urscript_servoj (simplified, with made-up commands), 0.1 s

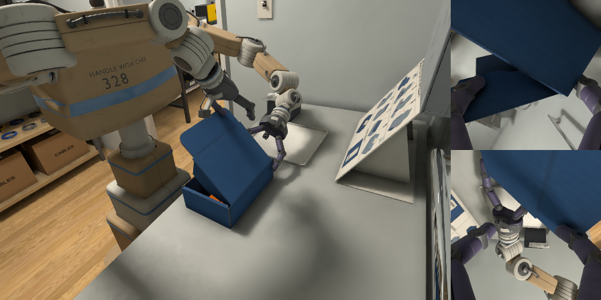R joints 107 9 -97 81 -52 23 -8, 433 53 221, 0 57 -82, -100 -4 -3, 70, tips 0 -44 146, 0 43 147. L joints 66 33 -85 65 -31 44 -12, 480 81 85, 3 -94 -34, 80 23 -55, 99, tips 0 59 146, 0 -57 147. Torso joints 462. Base. Camera 799 -472 525, -52 66 -54, 81 57 -8
right: servoj([1.8730, 0.1512, -1.6910, 1.4136, -0.9008, 0.4022, -0.1470])
right: rq_move(113)
right: set_thumb([0.000, -0.044, 0.146])
right: set_index([0.000, 0.043, 0.147])
left: servoj([1.1558, 0.5733, -1.4779, 1.1268, -0.5487, 0.7627, -0.2059])
left: rq_move(54)
left: set_thumb([0.000, 0.059, 0.146])
left: set_index([0.000, -0.057, 0.147])
set_torso([0.462])
set_base([0.000, 0.000, 0.0000])

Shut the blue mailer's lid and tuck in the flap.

right: servoj([1.8726, 0.1518, -1.6905, 1.4152, -0.9007, 0.4016, -0.1467])
right: rq_move(103)
right: set_index([0.000, 0.048, 0.147])
left: servoj([1.1556, 0.5741, -1.4772, 1.1278, -0.5487, 0.7617, -0.2046])
left: rq_move(57)
left: set_index([0.000, -0.056, 0.147])
set_base([0.000, 0.000, -0.0002])
